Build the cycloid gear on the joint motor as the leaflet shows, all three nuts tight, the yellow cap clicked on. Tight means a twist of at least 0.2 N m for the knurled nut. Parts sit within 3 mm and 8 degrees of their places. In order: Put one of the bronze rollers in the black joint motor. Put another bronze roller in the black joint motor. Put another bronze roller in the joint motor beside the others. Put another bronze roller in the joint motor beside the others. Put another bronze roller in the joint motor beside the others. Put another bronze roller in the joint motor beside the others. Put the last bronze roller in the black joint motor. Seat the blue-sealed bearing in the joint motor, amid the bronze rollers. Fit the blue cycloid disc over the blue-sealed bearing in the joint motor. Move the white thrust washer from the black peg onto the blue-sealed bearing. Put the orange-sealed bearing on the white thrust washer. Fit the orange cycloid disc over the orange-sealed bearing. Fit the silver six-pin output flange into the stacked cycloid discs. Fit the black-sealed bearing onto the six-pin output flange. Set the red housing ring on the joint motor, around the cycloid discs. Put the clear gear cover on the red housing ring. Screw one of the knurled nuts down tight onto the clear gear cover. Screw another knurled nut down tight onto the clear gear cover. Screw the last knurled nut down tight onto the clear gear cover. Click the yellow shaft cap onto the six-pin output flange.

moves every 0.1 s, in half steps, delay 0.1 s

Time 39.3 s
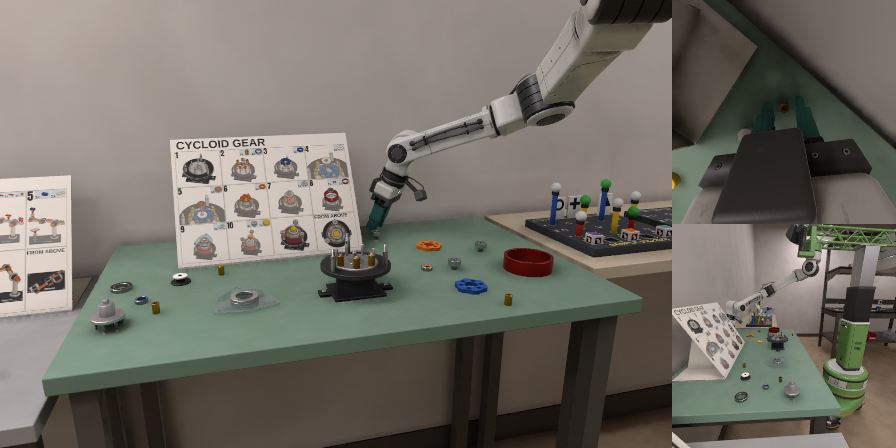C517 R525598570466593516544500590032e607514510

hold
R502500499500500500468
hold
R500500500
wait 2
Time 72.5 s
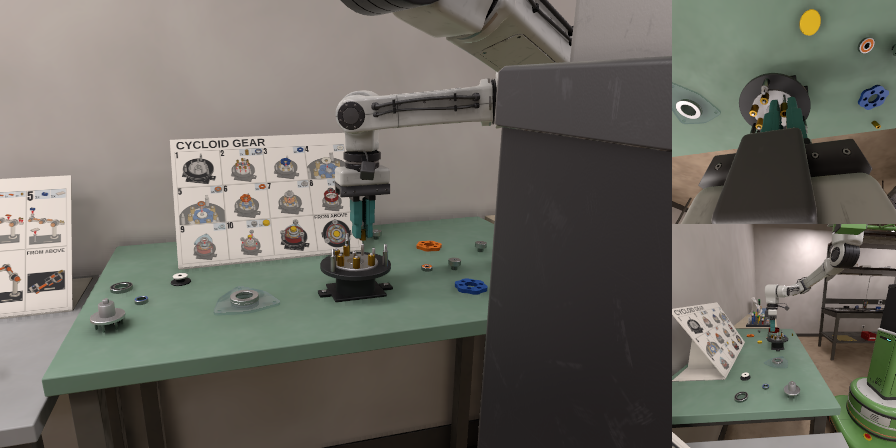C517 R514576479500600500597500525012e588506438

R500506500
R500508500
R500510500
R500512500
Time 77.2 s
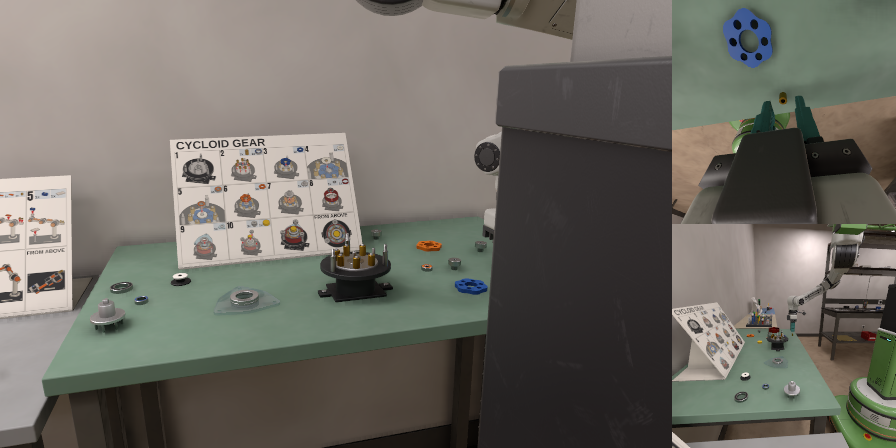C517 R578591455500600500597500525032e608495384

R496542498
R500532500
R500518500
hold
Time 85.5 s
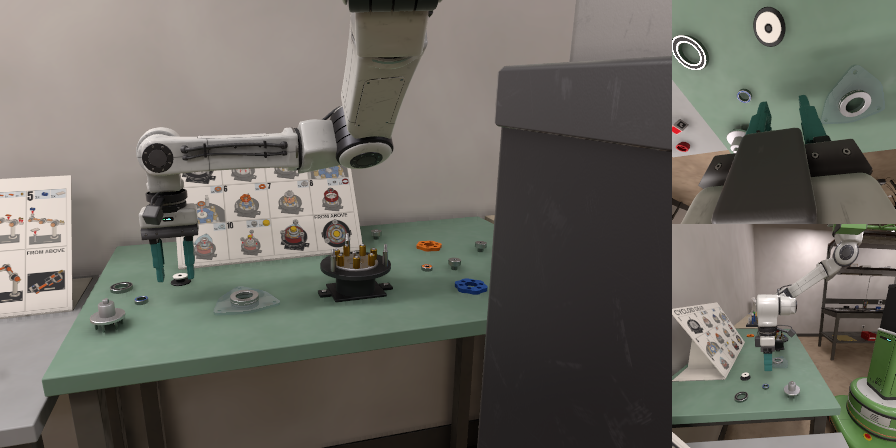C517 R424591461501600499597499525042e512526462

R427516493e430496489
R450510496
R477504499
hold
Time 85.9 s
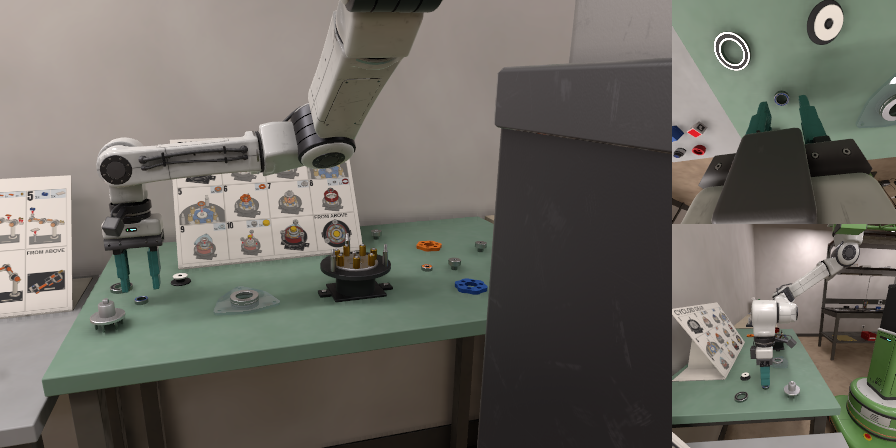C517 R411594459500600500597500525042e496526460

R500498500
R500498500
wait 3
R499498503
hold
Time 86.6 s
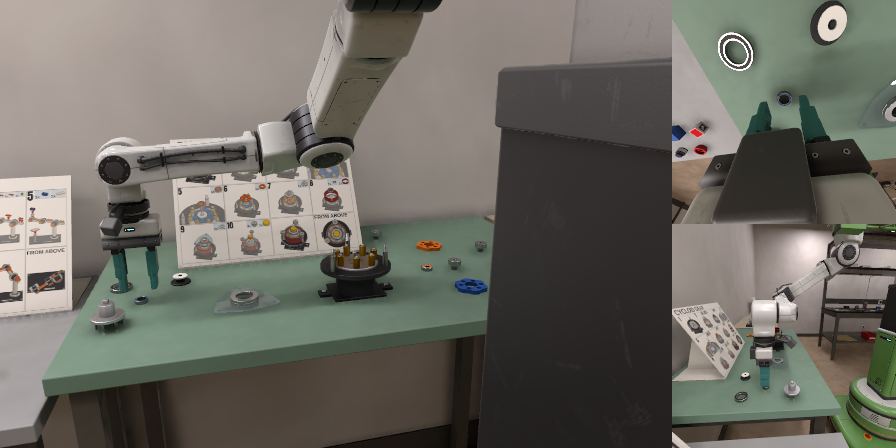C517 R410594459500600500597500525042e496526459

R500500500
hold
hold
R502514499
R501530497
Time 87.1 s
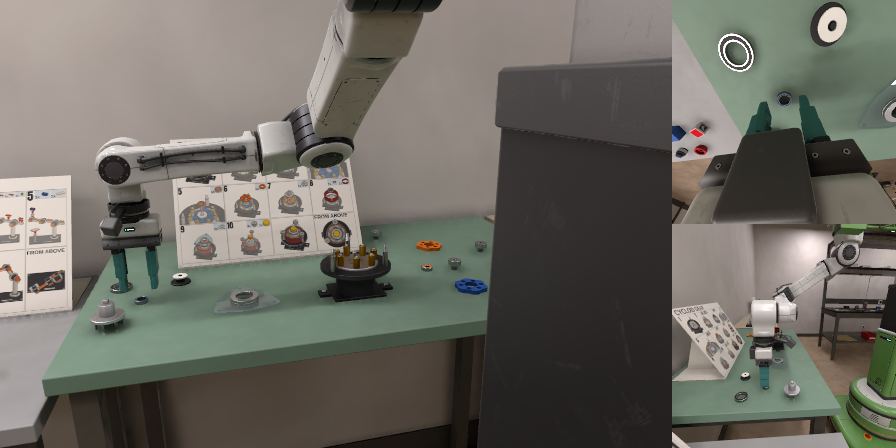C517 R410594460500600500597500525042e496525459

R501534497
R502526499
hold
R499504498
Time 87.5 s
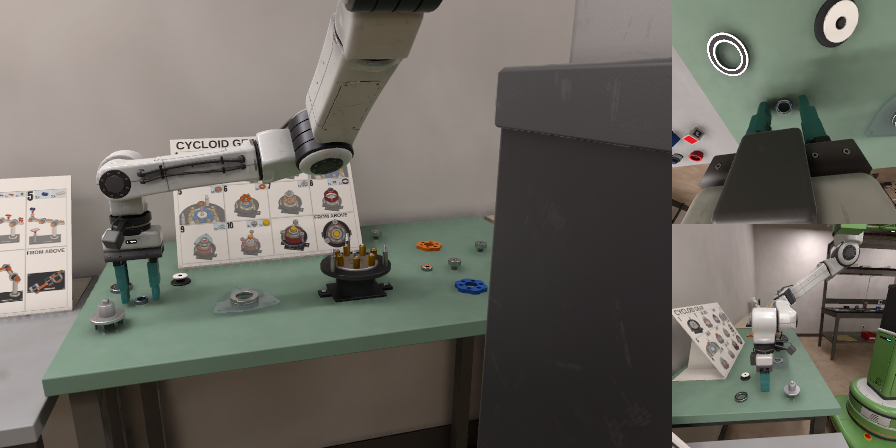C517 R411600459500600500597500525042e495528457

hold
R500500500500500500460
R502500499500500500460
R502500499500500500460
hold
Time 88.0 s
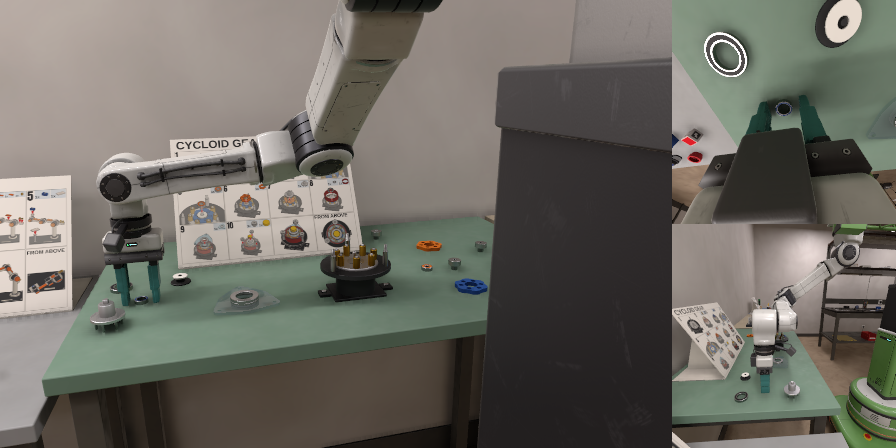C517 R411601459500600500597500525042e495528457

hold
R500498500500500500466
hold
hold
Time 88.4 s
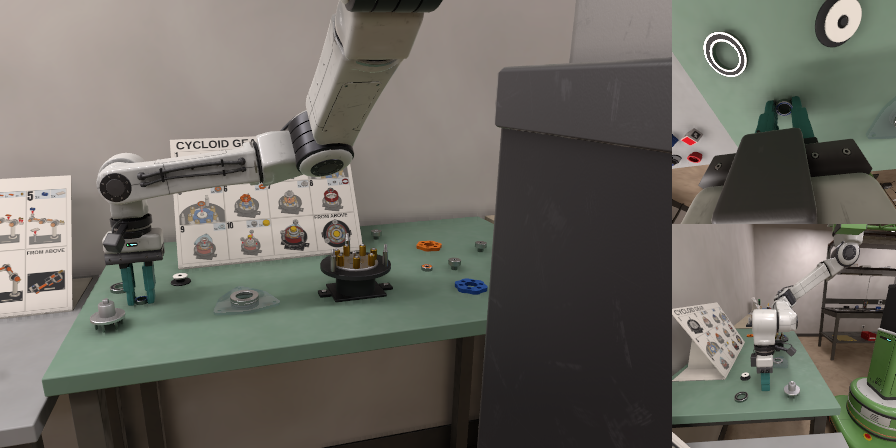C517 R411601459500600500597500525023e495528457

hold
hold
hold
R500500500
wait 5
R499500498
hold
hold
hold
R502476499e503486510
R507450501e511480519
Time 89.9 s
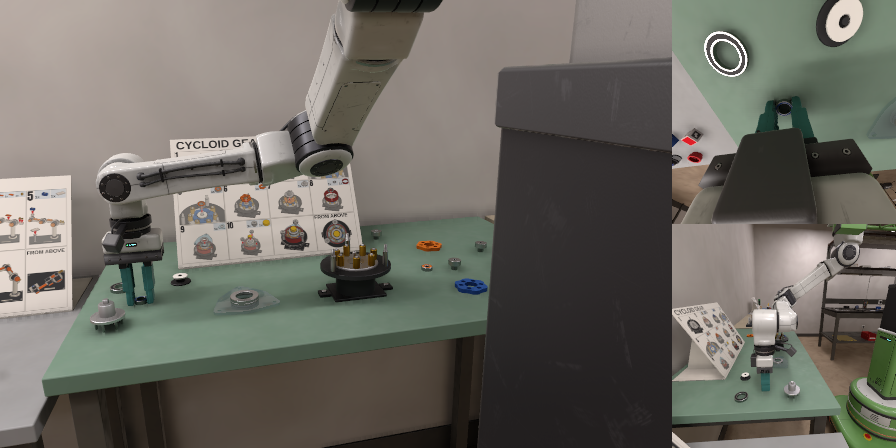C517 R410601459500600500597500525023e495528457

R530432504e534480524
R554430506e558484525
R579442510e581490521
R598464511e595500513
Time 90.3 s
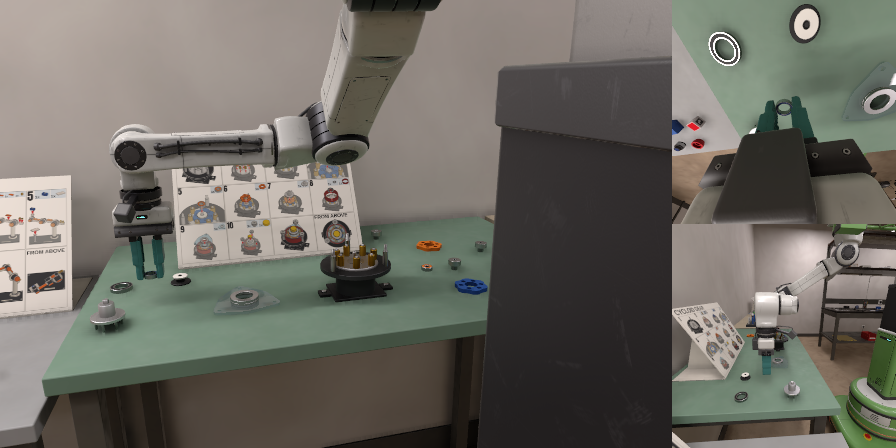C517 R418587460499600500597501525023e502525462

R608478512e603504504
R608482512e605500498
R608482512e604496494
R608482512e604492489
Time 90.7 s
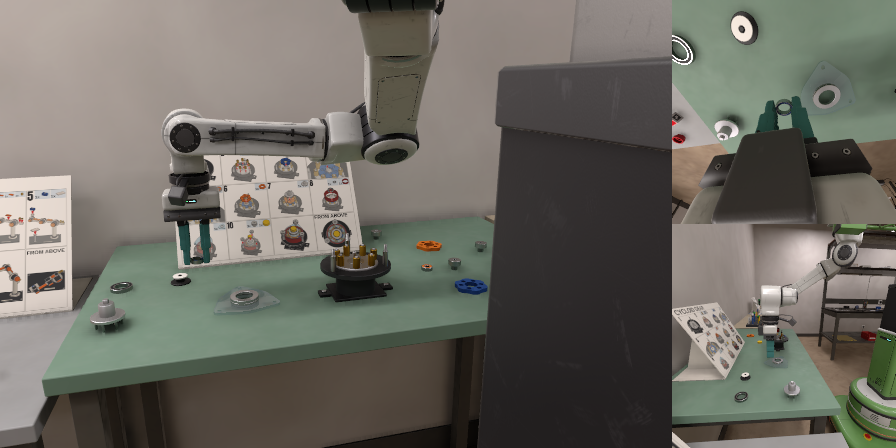C517 R440582462499600500597501525023e524525463

R608482512e603488483
R608484512e603484479
R608484512e602480472
R608482512e601476468
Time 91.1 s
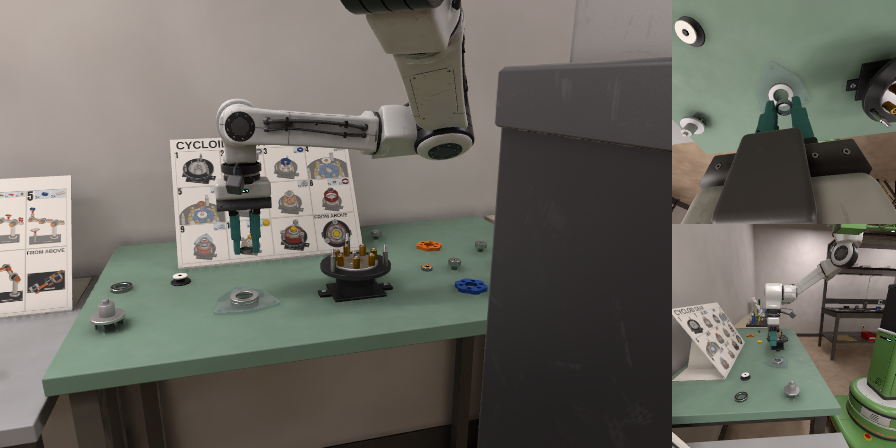C517 R463578465499600500597501525023e546522459

R608482512e600472462
R607482511e597470456
R607482511e592466452
R605482512
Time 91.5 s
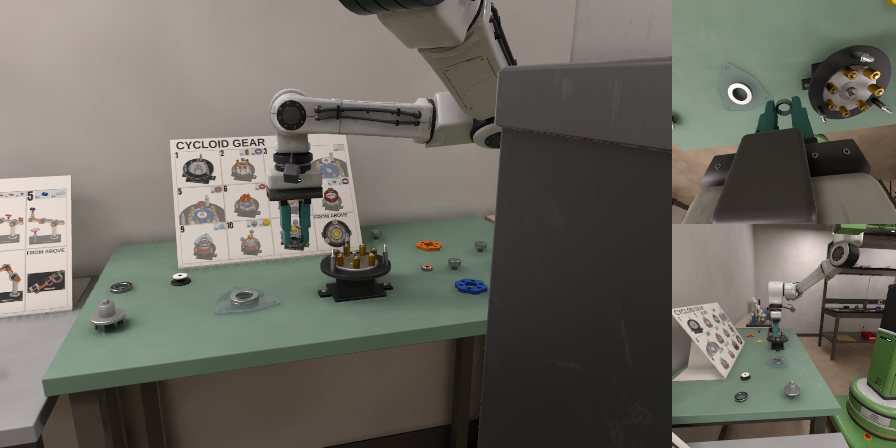C517 R485574467499600500597500525023e567517451

R601484512
R593488509
R571502508
R547518506
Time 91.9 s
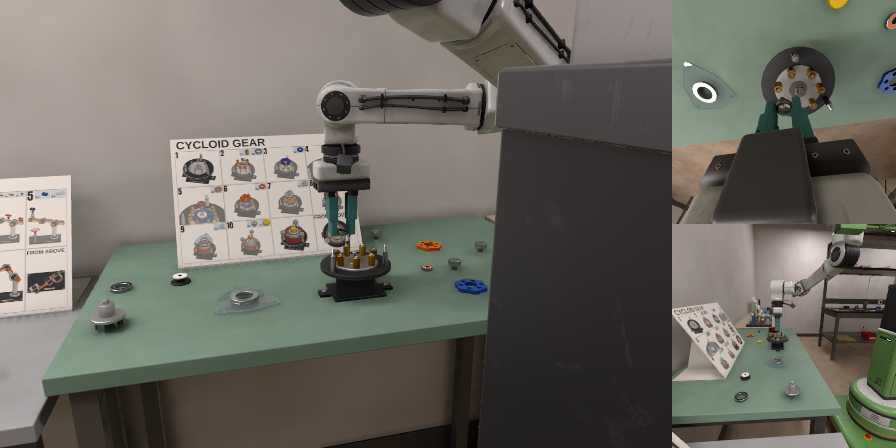C517 R506572470500600500597500525023e584510439

R525530504
R510530501
R502520499
R500506500
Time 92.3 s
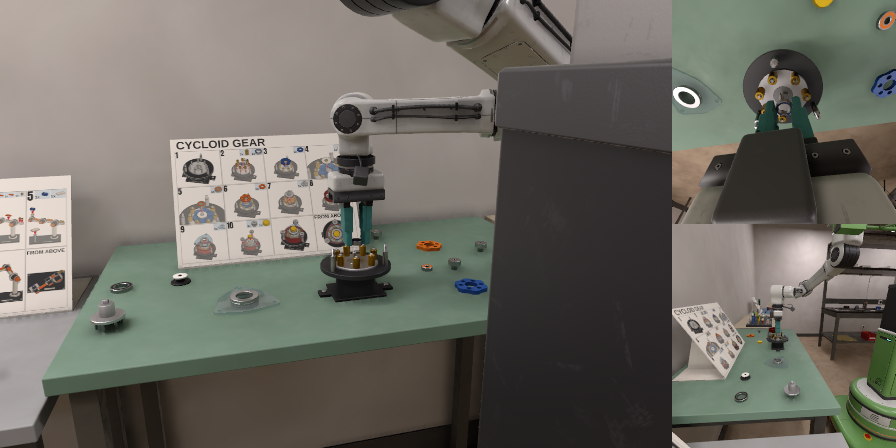C517 R510577470500600500597500525023e588511434

hold
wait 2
R499504498
R502506499
R502508499
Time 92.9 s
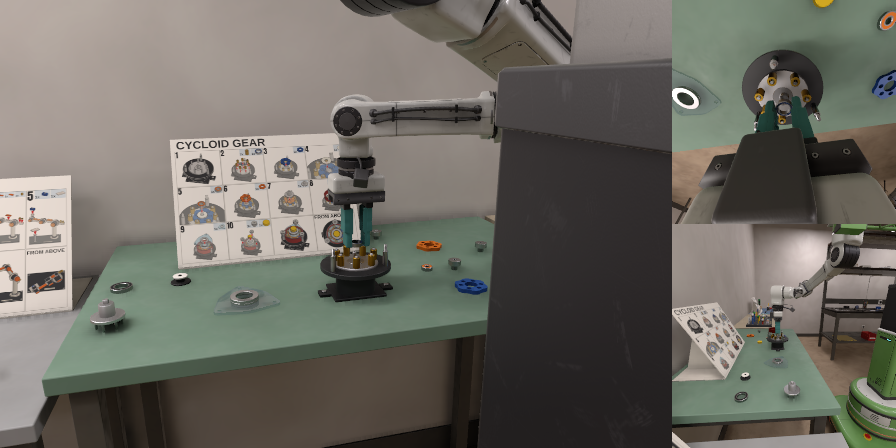C517 R510578470500600500597500525023e588511434

R500508500
R500510500
R500510500
R500510500
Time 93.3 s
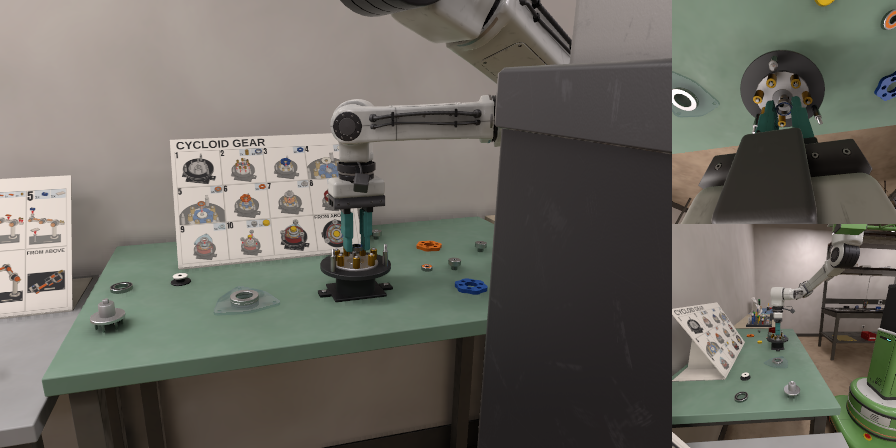C517 R511580470500600500597500525023e588512433

R499510498
R500510500
R500508500
R500508500
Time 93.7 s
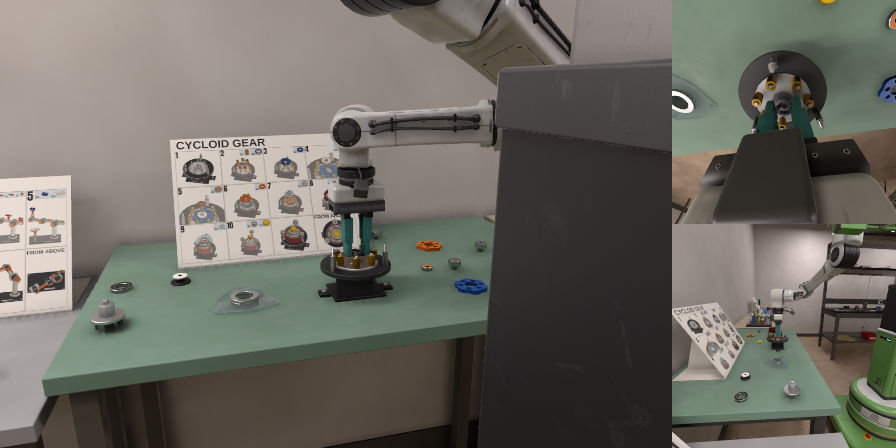C517 R511582470500600500597500525023e587513433

R500510500e498498501
R500510500
R500508500500500500510
R500506500500500500504
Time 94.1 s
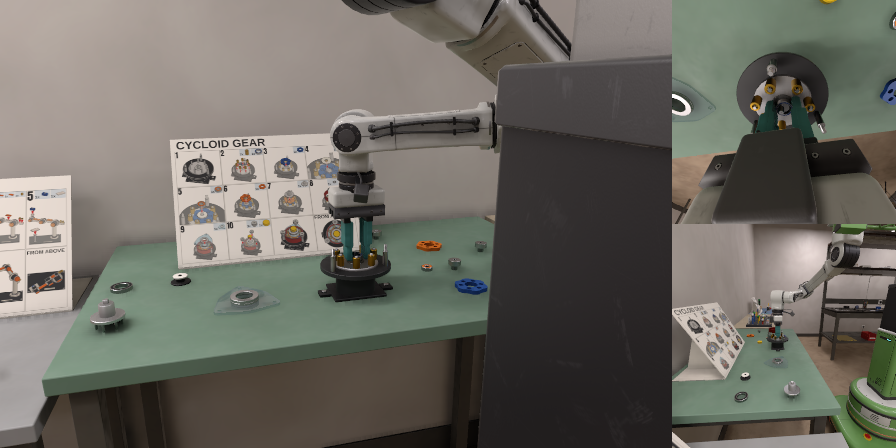C517 R511584470500600500597500525023e587513433

hold
hold
hold
hold
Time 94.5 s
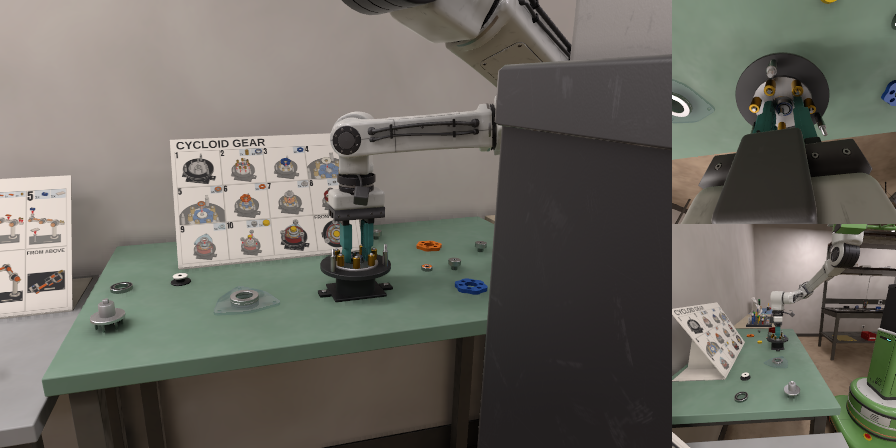C517 R511585470500600500597500525030e587514433

hold
hold
R502476499
R502454499
R500438500
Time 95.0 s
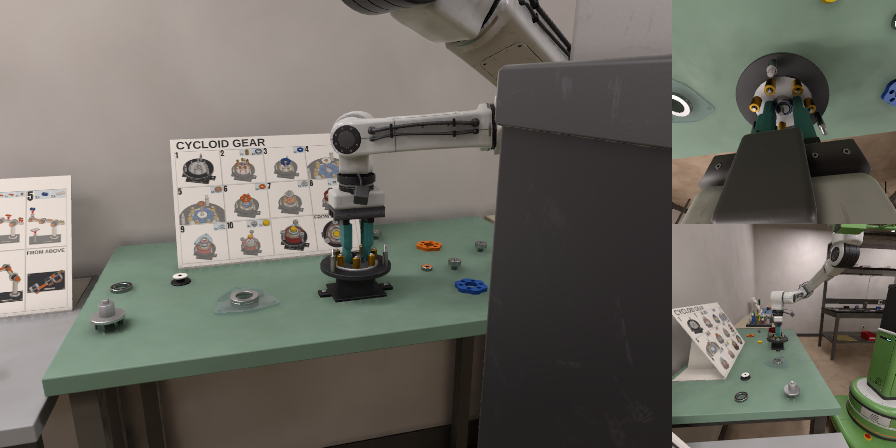C517 R511584470500600500597500525027e587513433

R505434502500500500540
R534444504500502500540
R567462508500504500540
R591484510500506500540e550462442
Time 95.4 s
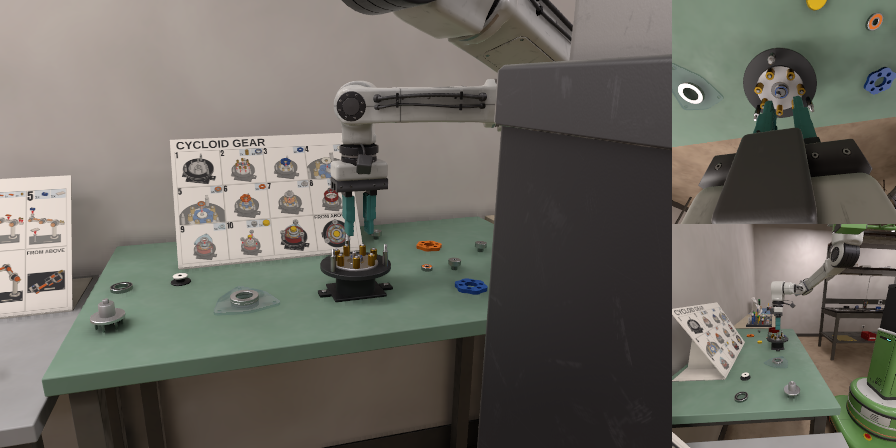C517 R513571470500600500597500525027e591507433

R604500512500506500540
R608508512500506500540
R608512512500506500500
R607518511499508498500
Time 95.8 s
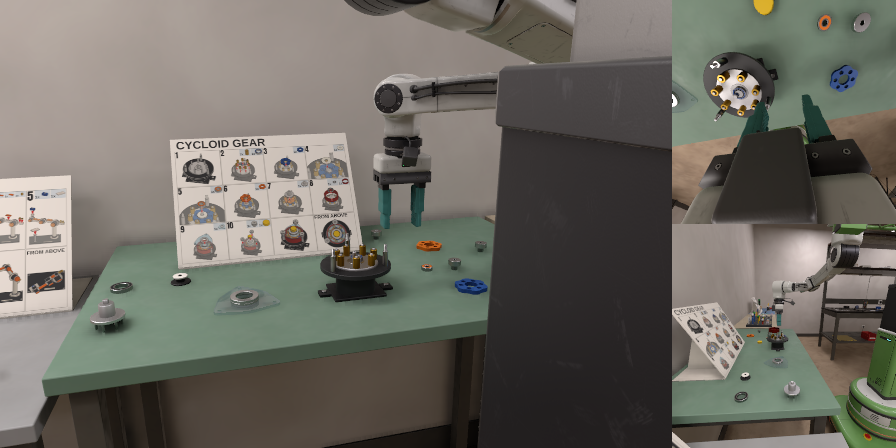C517 R534570473500600500598500521054e600500419

R603528508499508498500
R594548504500510500500e514500451
R582564499500510500500
R562576495500510500500
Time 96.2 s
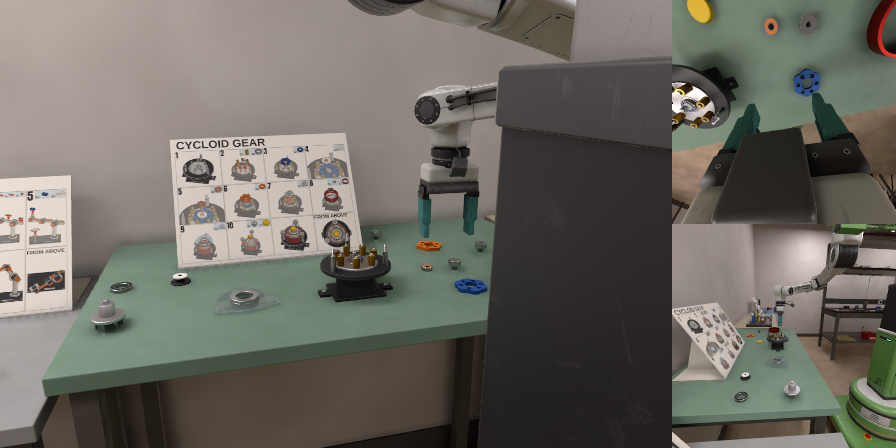C517 R556576475500600500599500515076e605499407

R542576492500508500500
R523562492502506499500
R510544494502504499500
R502522496
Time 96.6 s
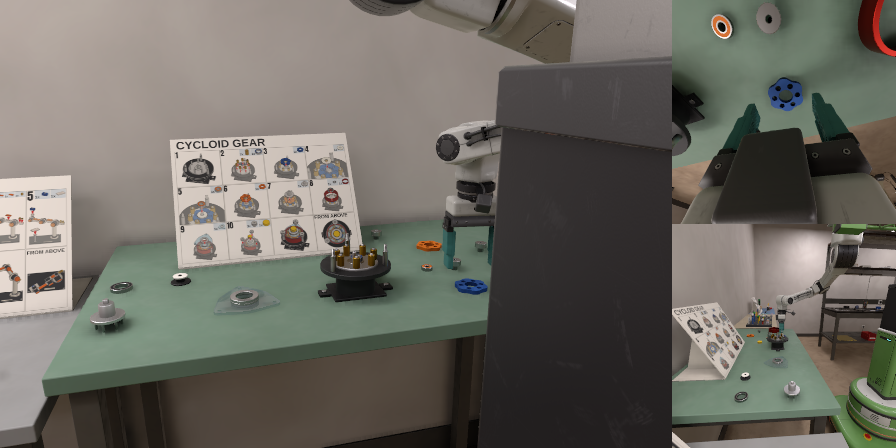C517 R566591474500600500600500509076e604505402

R502508499500502500500
hold
R500498500
hold
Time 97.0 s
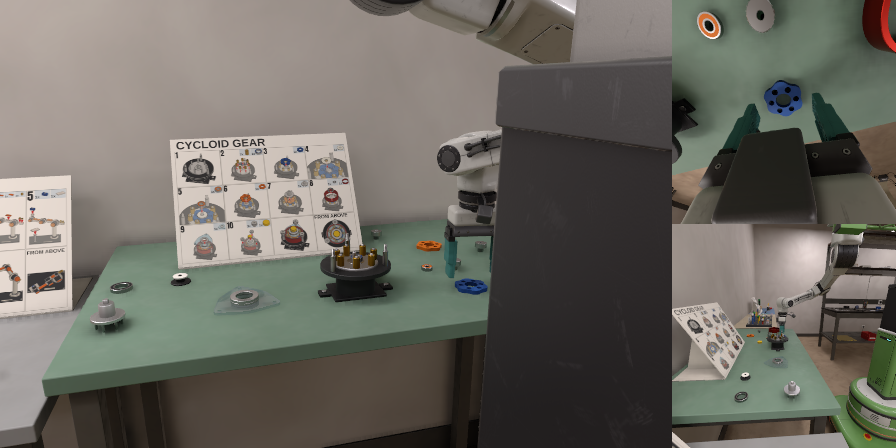C517 R566594473500600500600500507076e603507401

hold
R499512498500498500500
R498524497
R498528497500498500500
R499522498
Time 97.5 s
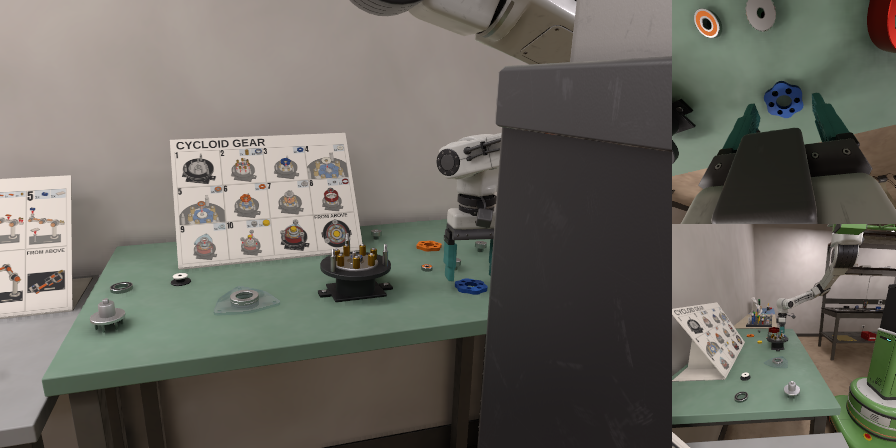C517 R566597473500600500600500508076e602509401

R498512501
R500504500
hold
R500500500500500500460
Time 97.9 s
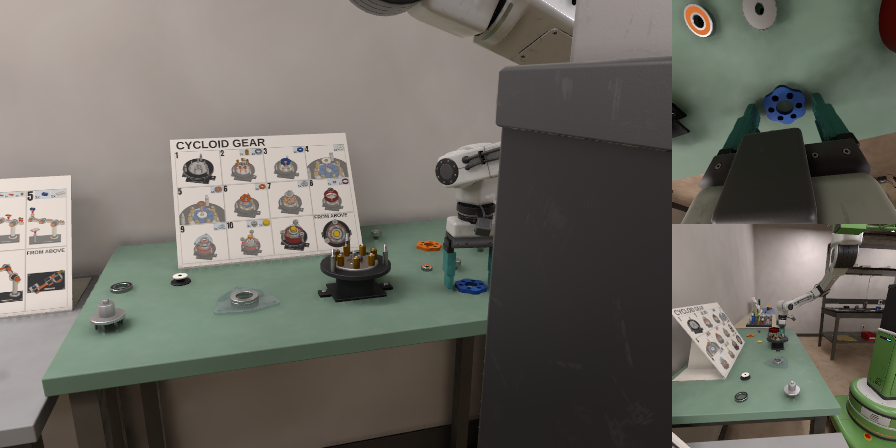C517 R566600473500600500600500509076e602510401

R500500500500500500460
R500500500500500500460
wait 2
R500498500500500500460
R500498500500500500460
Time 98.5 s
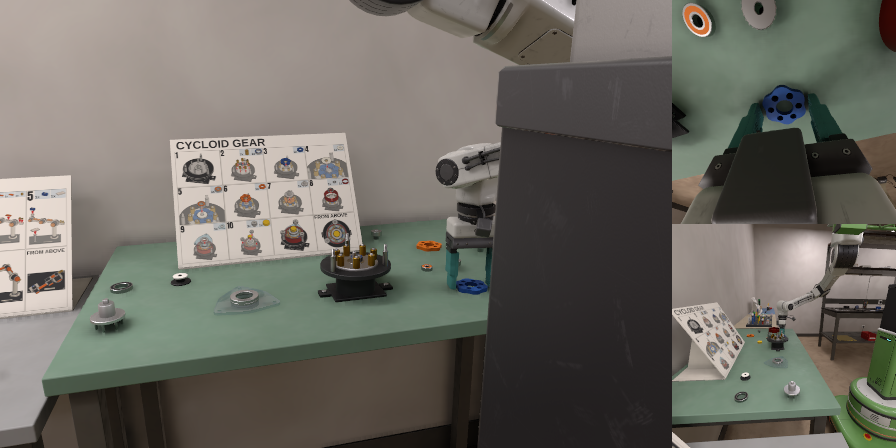C517 R566600473500600500600500509061e602510401

R500498500500500500490
R500500500500500500490
R500500500500500500490
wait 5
R500474500
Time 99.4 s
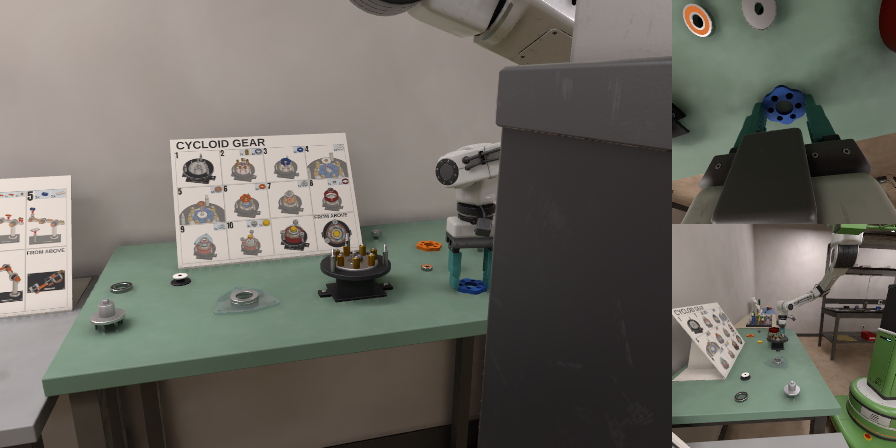C517 R566600473500600500600500509056e602510401

R500446500e514466501
R498418504500496500500
R491404508500494500500
R476400511500490500500
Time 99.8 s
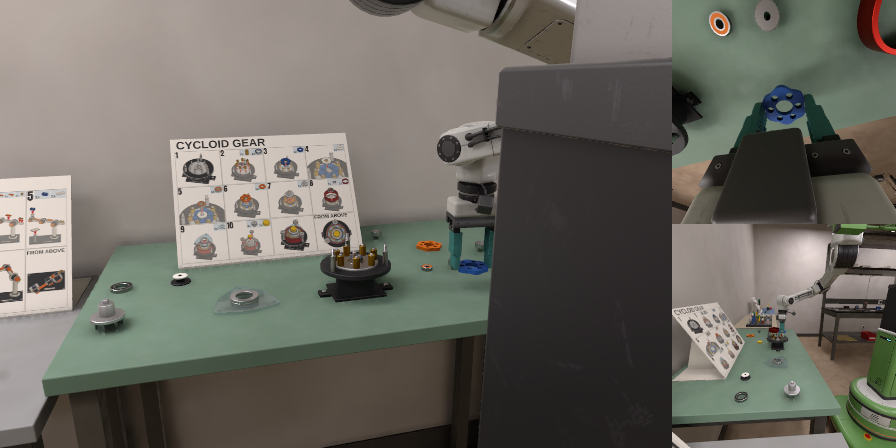C517 R565587473500600500599500510056e604504401

R456410511500488500500
R428436506498488501500e498472545
R405462499497492499500e489492557
R394482491499494498500e480510562
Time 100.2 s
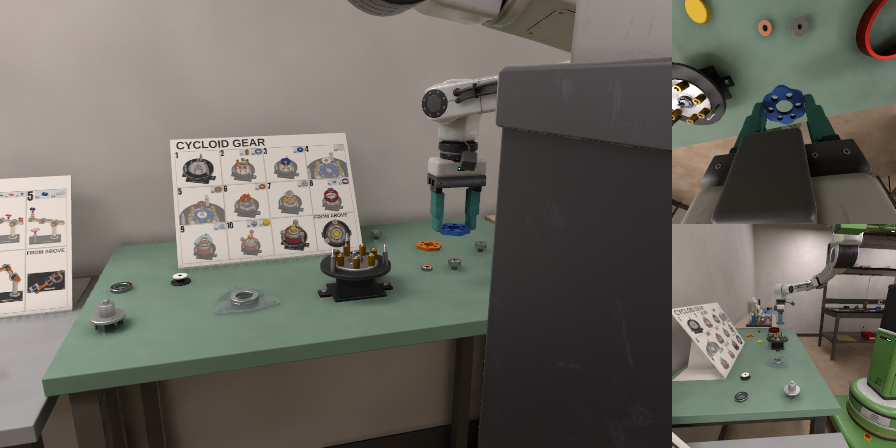C517 R554571475500600500598500518056e606496406

R390492489500494500500e474520563
R389498487501494502500
R389500487501494502500
R394500487500494500500
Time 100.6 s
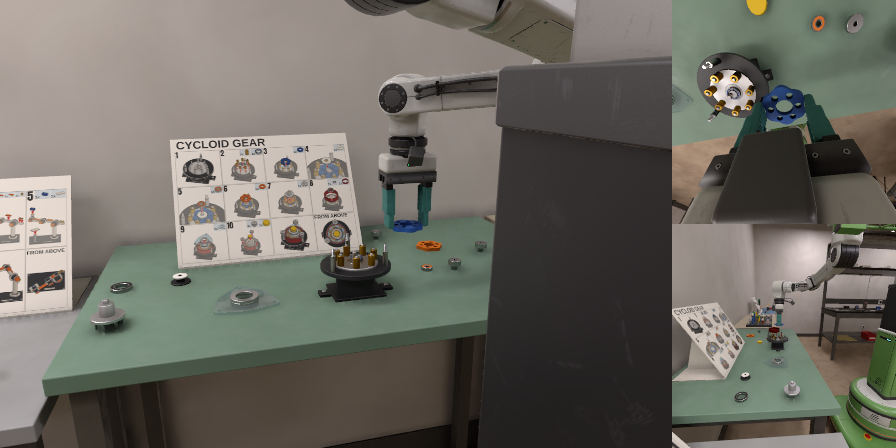C517 R531569473500600500598500522056e600499420

R405502490500496500500
R426514491
R452524493498498501500
R475532496
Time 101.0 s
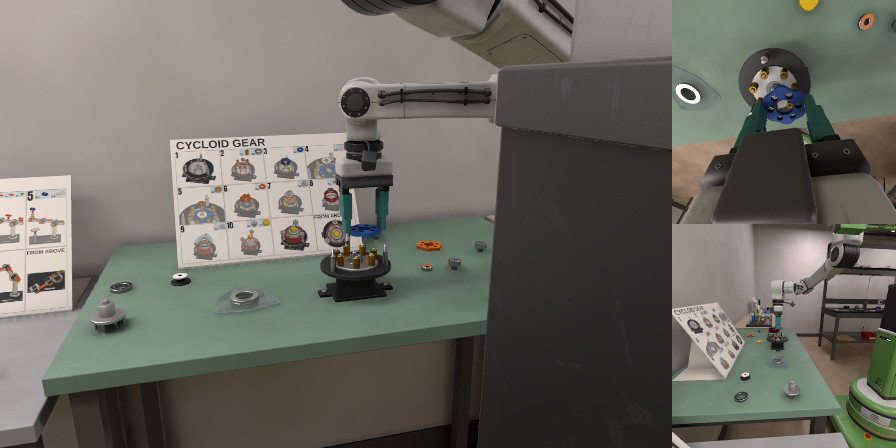C517 R513571470500600500597500524056e591506433

R488532500501498502500
R497520499
R500506500
hold
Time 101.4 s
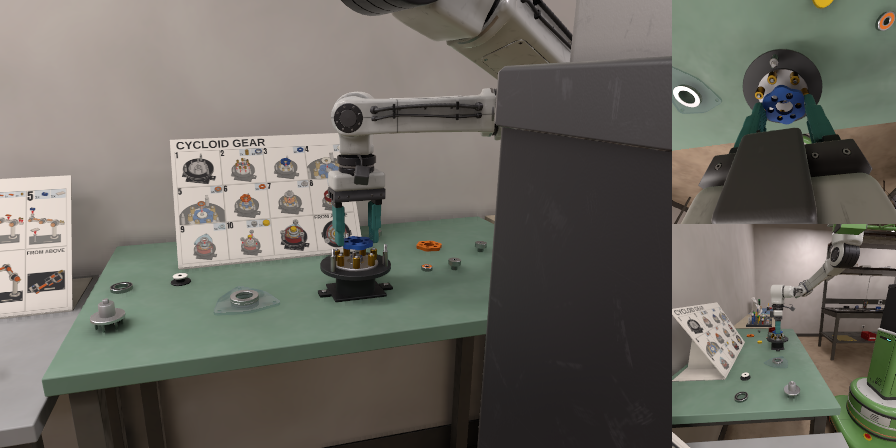C517 R511577470500600500597500526056e588510434

hold
R499500498
R499504498
R499508498
R500508500e498498504
R500508500
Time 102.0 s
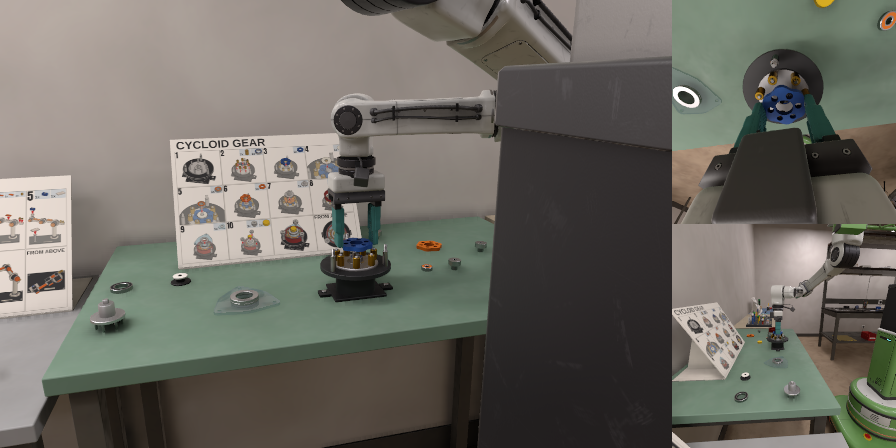C517 R510578470500600500597500526056e588511434

R500508500
R500508500
R500508500
R502508499
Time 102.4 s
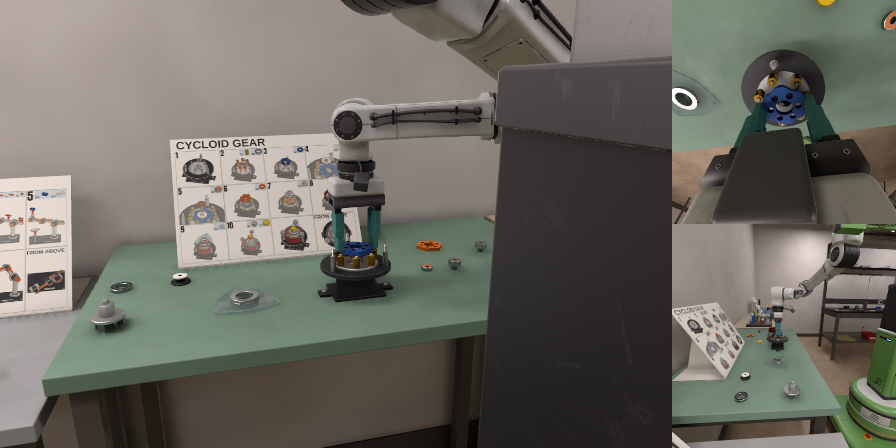C517 R510579470500600500597500526056e588511434

hold
hold
R499502498500500500510
R500500500500500500505
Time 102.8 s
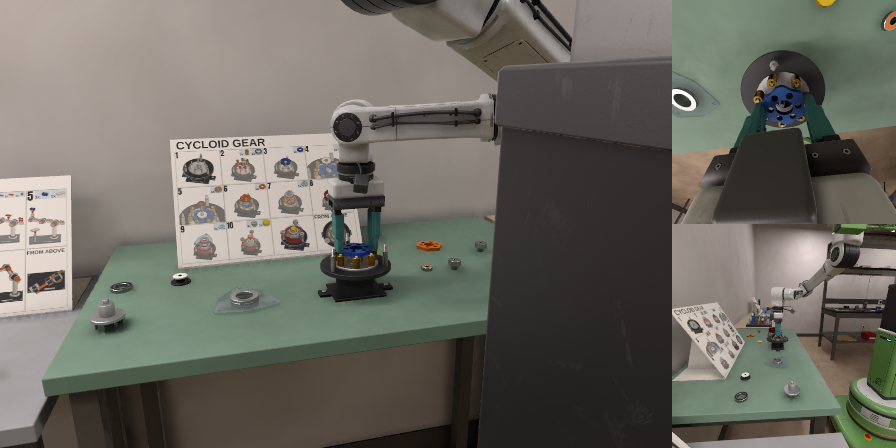C517 R510580470500600500597500526056e588511434

R500500500498500501500
hold
hold
hold
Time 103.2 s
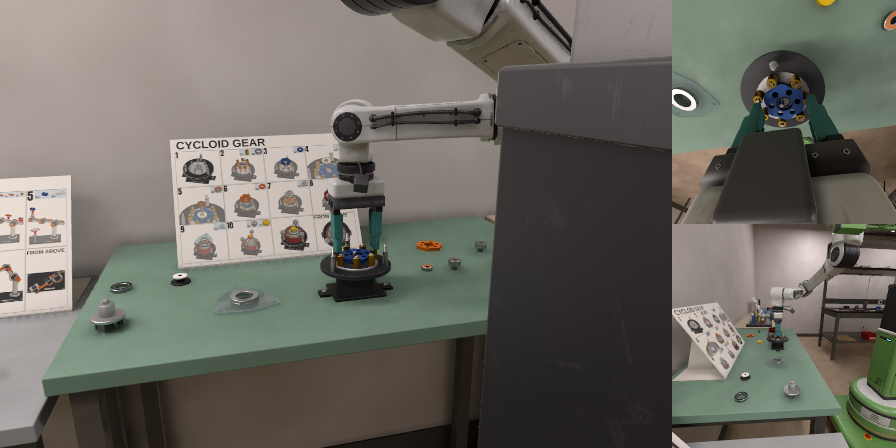C517 R510580470500600500597500526061e588511434

hold
hold
R501478497
R497456499500500500485
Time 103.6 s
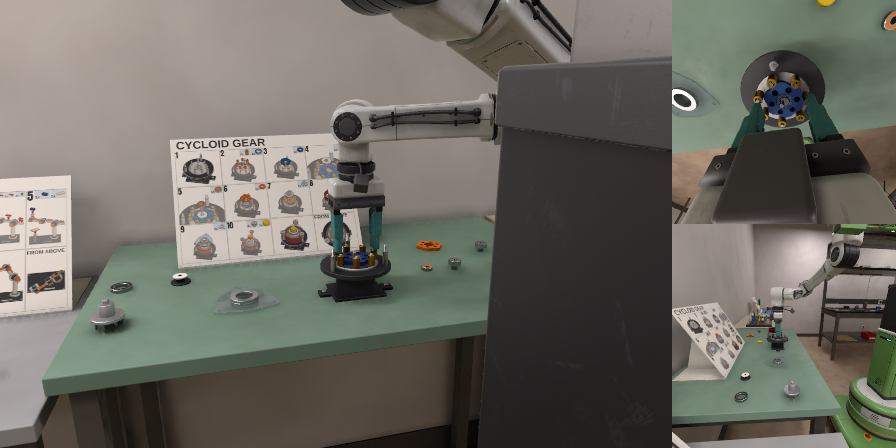C517 R510580470500600500597500526061e588511434

R479446503500492500500
R456456507500482500500
R432482511500474500500
R413510513500466500500e433504572
